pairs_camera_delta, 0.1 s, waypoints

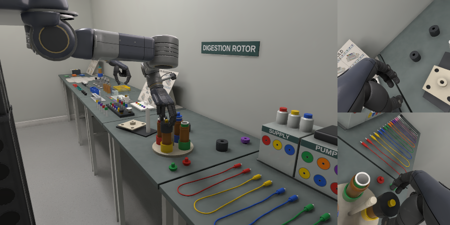R -9 33 973, 1 96 29, 51 24 -83, 58, tips 13 10 124, 24 83 125, 7 83 125, -10 40 62, -22 39 56. L -265 -172 1319, 1 96 29, -93 11 -34, 23, tips 15 -28 124, 24 -66 125, 6 -66 125, -10 -40 66, -22 -39 60. Base. Camera 1245, -1 -96 -29

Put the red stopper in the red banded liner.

R: position x=+9 y=-35 z=-21 rotation rx=-0.2 ry=-5.5 rz=-1.6 grip=-12 thumb thumb_x=+2 thumb_y=+8 thumb_z=+0 index index_x=-1 index_y=-9 index_z=+0 middle middle_x=+0 middle_y=-8 middle_z=+1 ring ring_x=+0 ring_y=+0 ring_z=+4 little little_x=+0 little_y=+0 little_z=+4 | L: position x=+0 y=+0 z=+0 rotation rx=+0.1 ry=+0.0 rz=+0.0 grip=-1 thumb thumb_x=+0 thumb_y=+0 thumb_z=+0 index index_x=+0 index_y=+1 index_z=+0 middle middle_x=+0 middle_y=+0 middle_z=+0 ring ring_x=+0 ring_y=+0 ring_z=+0 little little_x=+0 little_y=+0 little_z=+0 | base forward=+0 left=+0 turn_left=+0.0
